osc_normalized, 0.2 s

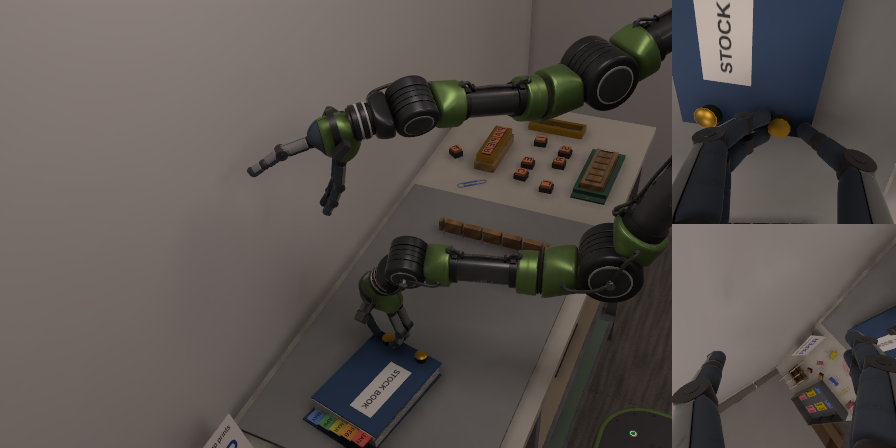R 717 422 481, 56 40 -73, -54 -49 -69, 126, tips 0 -75 145, 12 74 147, -12 74 146. L 622 323 64, -4 1 -100, 99 -16 -4, 29, tips 0 24 145, 12 -23 147, -12 -22 147. Base. Camera 97 1275 1243, 42 -65 -63, -88 -47 -10

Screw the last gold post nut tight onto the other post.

[0.000, 0.000, 0.000, 0.000, 0.000, 0.000, -1.00, 0.000, 0.000, 0.000, 0.000, 0.000, 0.000, 0.000, 0.000, 0.000, 0.000, 0.000, 0.000, 0.000, 0.000, 0.000, 0.70, 0.000, -0.018, -0.019, 0.000, 0.005, -0.012, 0.000, 0.001, -0.012, 0.000, 0.000, 0.000]
